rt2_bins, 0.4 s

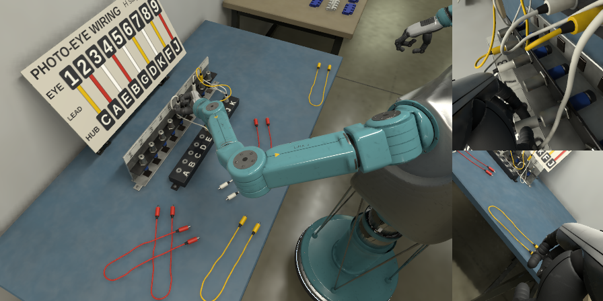R 386 -322 192, 0 0 -100, 70 72 0, 14, tips 17 26 106, 17 67 108, 6 44 74. L 633 504 120, 59 69 -42, -76 65 0, 0, tips 13 -37 105, 19 -58 108, 6 -45 62. Base. Camera -135 737 909, 52 -29 -80, -50 -87 0

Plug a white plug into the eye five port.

0 128 128 128 128 128 128 218 128 128 128 128 128 128 128 128 128 127 127 131 128 128 128 255 128 128 128 128 128 128 128 128 128 128 128 128
